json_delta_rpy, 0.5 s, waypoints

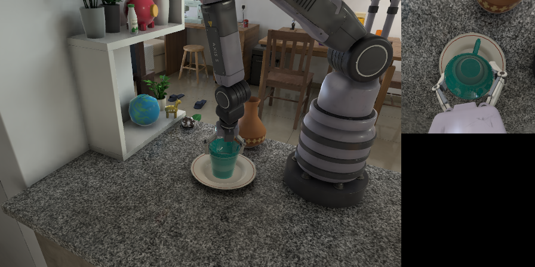R 255 95 72, 18 -27 -95, -85 -53 -1, 79. Camera 9 702 493, 40 -77 -49, -88 -47 2

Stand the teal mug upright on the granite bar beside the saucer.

{"arm": {"position": {"x": -0.3, "y": -0.7, "z": 31.4}, "rotation": {"roll": -0.5, "pitch": 0.0, "yaw": 0.1}, "grip": 0.82}}
